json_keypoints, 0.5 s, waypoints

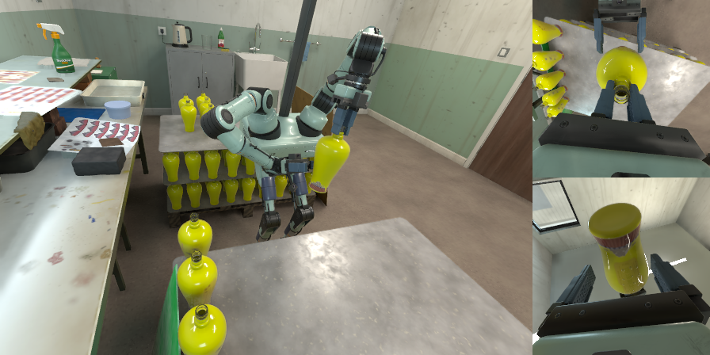R 357 -116 141, 85 25 46, -21 97 -14, 94. L 392 -83 283, 9 -14 -98, -1 99 -15, 25. Camera 955 -576 544, -76 36 -54, 37 92 11
{"right": {"points": [254.6, -146.5, 86.2, 368.6, -171.6, 149.7, 344.9, -61.3, 133.3]}, "left": {"points": [380.7, -65.8, 401.5, 391.8, -60.9, 280.0, 392.1, -105.4, 286.6]}}

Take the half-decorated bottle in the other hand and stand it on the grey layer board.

{"right": {"points": [229.6, -153.3, 73.2, 343.5, -178.5, 136.7, 320.1, -68.2, 120.1]}, "left": {"points": [459.9, 18.7, 351.9, 471.5, 10.6, 232.3, 471.6, -9.2, 235.3]}}
